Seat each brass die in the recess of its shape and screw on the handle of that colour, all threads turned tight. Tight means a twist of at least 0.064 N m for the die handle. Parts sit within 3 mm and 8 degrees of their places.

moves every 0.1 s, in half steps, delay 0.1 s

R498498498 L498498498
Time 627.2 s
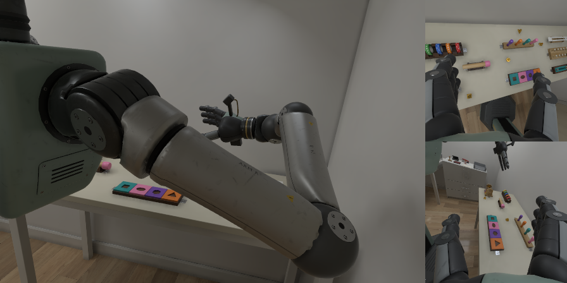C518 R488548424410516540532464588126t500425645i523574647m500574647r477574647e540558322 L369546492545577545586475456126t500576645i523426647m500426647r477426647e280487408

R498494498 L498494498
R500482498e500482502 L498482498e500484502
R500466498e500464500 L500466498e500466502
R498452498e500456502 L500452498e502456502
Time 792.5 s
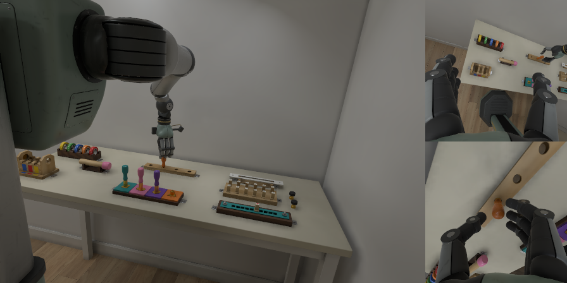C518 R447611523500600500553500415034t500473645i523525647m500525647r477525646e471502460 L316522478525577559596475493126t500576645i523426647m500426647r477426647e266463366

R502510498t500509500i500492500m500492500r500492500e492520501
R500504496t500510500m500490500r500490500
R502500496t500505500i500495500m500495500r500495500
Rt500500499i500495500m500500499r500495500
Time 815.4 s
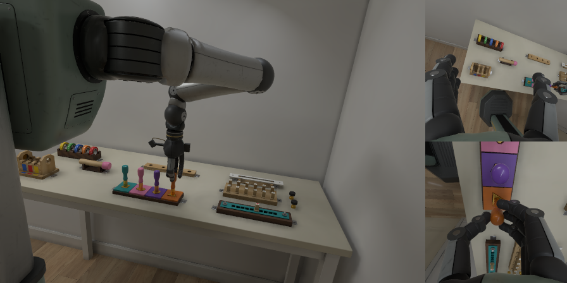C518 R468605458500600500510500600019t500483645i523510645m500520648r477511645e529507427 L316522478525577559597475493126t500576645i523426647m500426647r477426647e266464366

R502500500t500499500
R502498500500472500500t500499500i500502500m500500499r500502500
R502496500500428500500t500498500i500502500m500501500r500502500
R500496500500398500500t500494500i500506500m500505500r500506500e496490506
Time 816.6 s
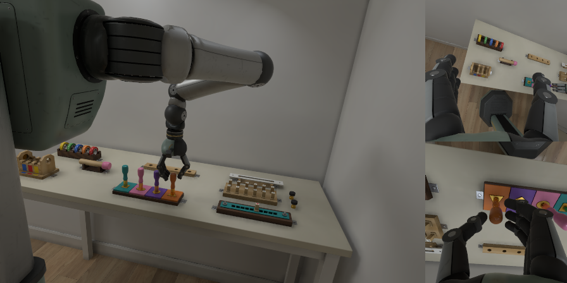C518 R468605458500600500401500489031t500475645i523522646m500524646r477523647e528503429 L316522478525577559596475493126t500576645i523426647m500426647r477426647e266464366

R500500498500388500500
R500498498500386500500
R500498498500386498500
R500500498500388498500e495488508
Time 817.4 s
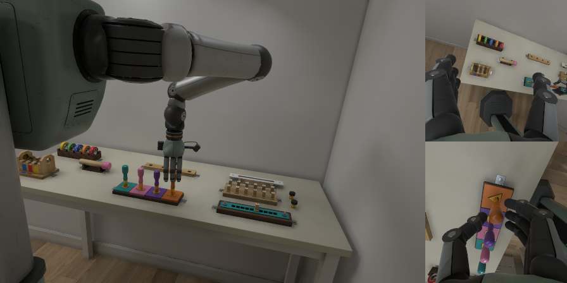C518 R468605458500600500522500402031t500475645i523523646m500524646r477523647e527499430 L316522478525577559596475493126t500576645i523426647m500426647r477426647e266464366

R498498496500388500500
R500498494500388500500e496486504
R504498494500388500500
R504498496500410500500t500504500i500498501m500497500r500496500
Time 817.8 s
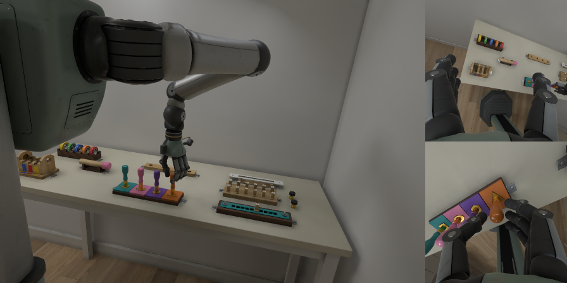C518 R468605458500600500587500450031t500475645i523523646m500524646r477523647e526495432 L316522478525577559596475493126t500576645i523426647m500426647r477426647e266464366

R502500496500452500500t500505500i500496501m500495500r500494500
R500500498500482500500t500505500
Rt500505500i500494500m500495500r500494500
R500498498t500505500i500494500m500495500r500494500
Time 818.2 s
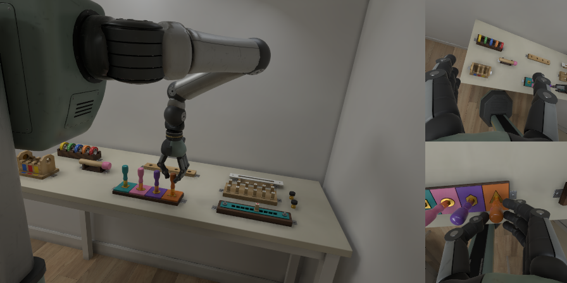C518 R468605457500600500598500481022t500479645i523519647m500519646r477518647e525494432 L316522478525577559596475493126t500576645i523426647m500426647r477426647e266464366

Rt500505500i500494500m500498500r500494500
R498498498t500500499i500494500m500501500r500495500
Rt500504498i500498499m500497499r500498499
R498500498t500510496i500496498m500492498r500496498
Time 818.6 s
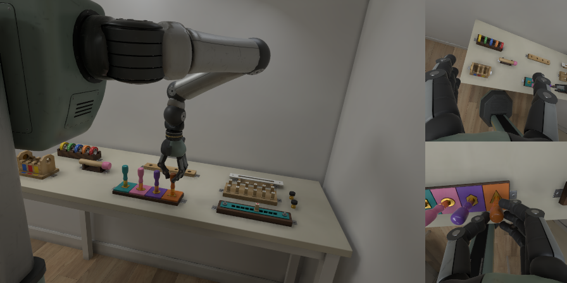C518 R468605457500600500598500481021t500481645i523512647m500520647r477512647e525494432 L316522478525577559596475493126t500576645i523426647m500426647r477426647e266464366

R498500498t500516494i500494497m500489497r500494497
Rt500516493i500494497m500488496r500494497
Rt500514494i500495498m500486495r500495498
R500498498m500483495
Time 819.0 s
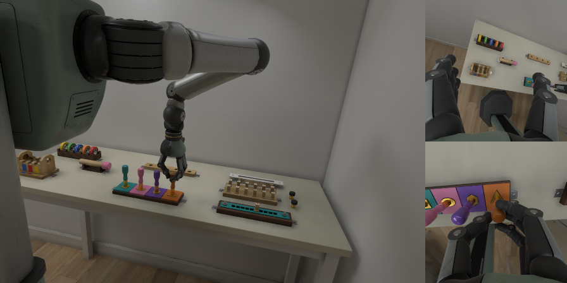C518 R467605457500600499598500481017t500486644i523508644m500521647r477506644e525494432 L316522478525577559596475493126t500576645i523426647m500426647r477426647e266464366

Rt500512495m500482494
Ri500499500
hold
hold
R498498498
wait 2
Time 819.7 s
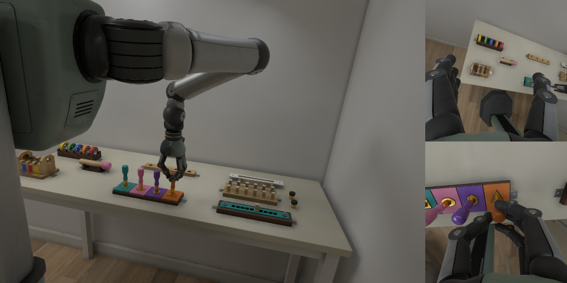C518 R467605457500600499598500481016t500487644i523506644m500521647r477504643e525494432 L316522478525577559596475493126t500576645i523426647m500426647r477426647e266464366

hold
R500498500502546500500m500481493
R500498502502594500500e500508500
R500498502500612502500
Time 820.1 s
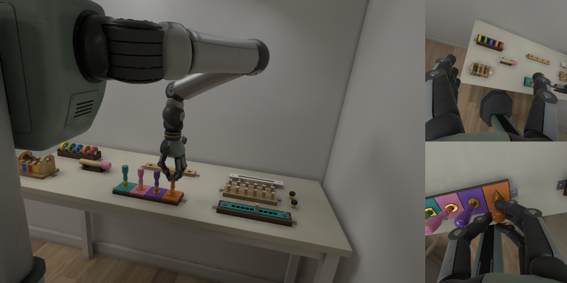C518 R467605458500600500591500459016t500487644i523506644m500521647r477504643e525495432 L316522478525577559596475493126t500576645i523426647m500426647r477426647e266464366

R500498502500612502500
R500498502500612502500e502512498
R502500502502612502500
R502500502502612500500
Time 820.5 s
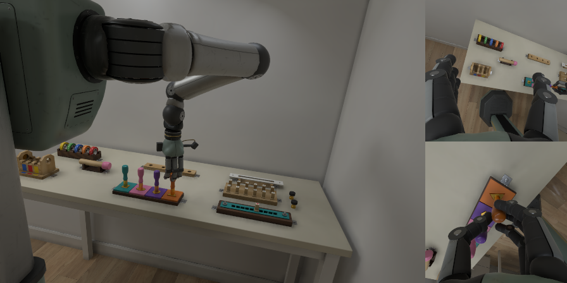C518 R467605458500600500531500405016t500487644i523506644m500521647r477504643e525497432 L316522478525577559597475493126t500576645i523426647m500426647r477426647e266464366

R502500500500614500500e502512500
R502498502500612502500
R504498502500610502500
R506498500500614502500e502508496
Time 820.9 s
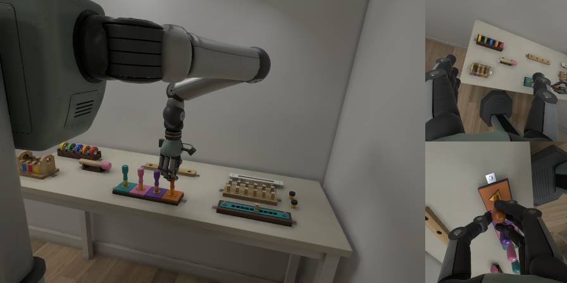C518 R467605459500600500451500413016t500487644i523506644m500521647r477504643e526500431 L316522478525577559596475493126t500576645i523426647m500426647r477426647e266464366

R504498498502614500500
R504498498502612500500
R504500496500612502500
R506500496500612502500t500509497i500502501r500501501e504506494
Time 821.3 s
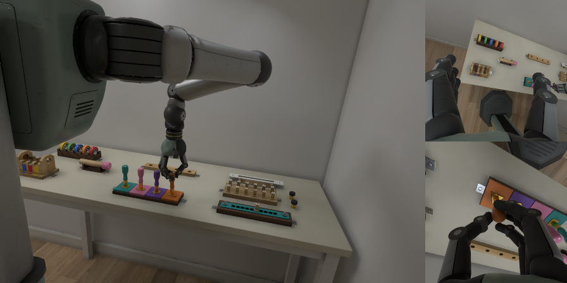C518 R468605460500600500402500479015t500488643i523505644m500520647r477504643e527502430 L316522478525577559596475493126t500576645i523426647m500426647r477426647e266464366

R506498496500612500500t500505499i500504502m500483494r500502501
R504498496500612500500m500482494r500501501
R502500496500604502500t500507498i500504502m500481493
R502500498502566502500t500510496m500480493r500499500
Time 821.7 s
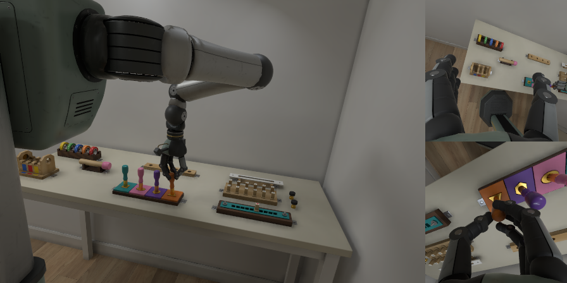C518 R469605459500600500418501557015t500487644i523504644m500520647r477505644e528505428 L316522478525577559596475493126t500576645i523426647m500426647r477426647e266464366

R502500496500526500500t500511495m500480492r500498499
hold
Ri500506502
R500498498
hold
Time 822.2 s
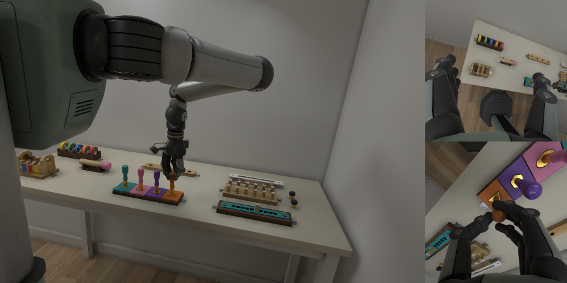C518 R469606459500600500431500573015t500488644i523503643m500521647r477504643e529506428 L316522478525577559596475493126t500576645i523426647m500426647r477426647e266464366

R500498496500526500500
R502498494500570500500e502502498
R502498494502600500500i500505503m500477491r500498500
R500498494502612502500e500508496
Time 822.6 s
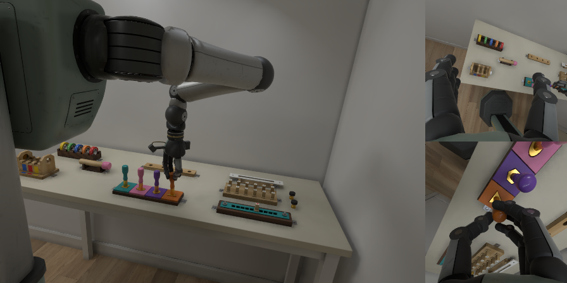C518 R469606459500600500459500591015t500488644i523503643m500521647r477504643e529506427 L316522478525577559596475493126t500576645i523426647m500426647r477426647e266464366

R500500496500588502500
R502500498500546500500i500506503m500478492
Rt500510496i500508503m500480493
R500500498500502500500
